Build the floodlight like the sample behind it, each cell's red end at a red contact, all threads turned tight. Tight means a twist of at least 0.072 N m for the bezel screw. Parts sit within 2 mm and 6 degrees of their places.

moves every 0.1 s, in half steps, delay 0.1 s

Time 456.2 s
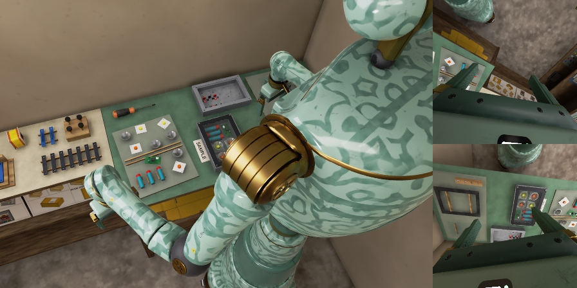C557 R565755455500600500424500435110e621699409 L441754344500600499423500436110e498693301

hold
Re514496517
R500498500e536488547
R502498501e549480569
Re547472577
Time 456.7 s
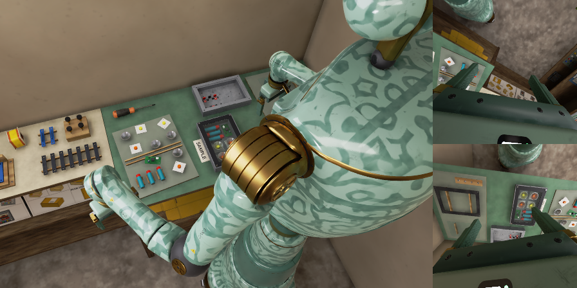C557 R565755455500600501424500435110e624698413 L441754344500600499423500436110e498693301

Re541466581
Re534460580
Re527456579
Re517454575
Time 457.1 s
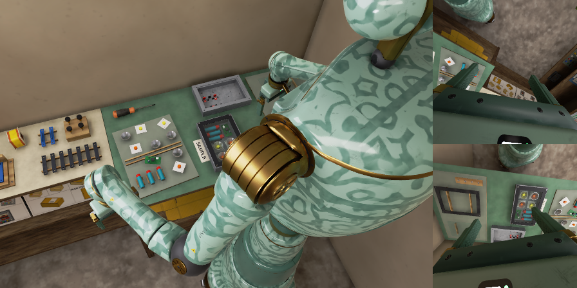C557 R565755455500600501424501435110e632692429 L441754344500600499423500436110e498693301

R502498501e511452570
Re505450568
Re498448564
R500500500500502500500e492448559
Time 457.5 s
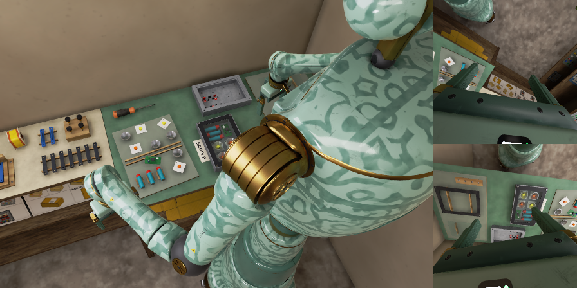C557 R565755455500600501424500435110e635682444 L441754344500600499423500436110e498693301

Re488448553
Re484450549
Re481452544
R502498501e485464529
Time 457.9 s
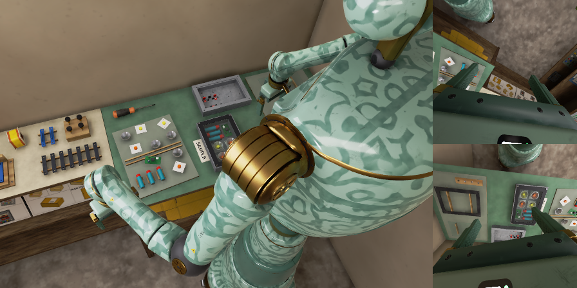C557 R565755455500600501424501436110e632671456 L441754344500600499423500436110e498693301

Re494482513
hold
hold
hold
Le488492487
